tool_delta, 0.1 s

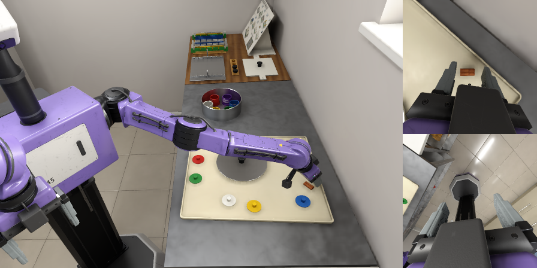R -328 488 292, 0 100 0, -67 0 -74, 94. L 358 798 680, 47 85 25, 47 0 -88, 53. Base. Camera 857, -4 64 77, 100 6 0

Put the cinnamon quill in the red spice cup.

R500500500 L495499510 B500500500
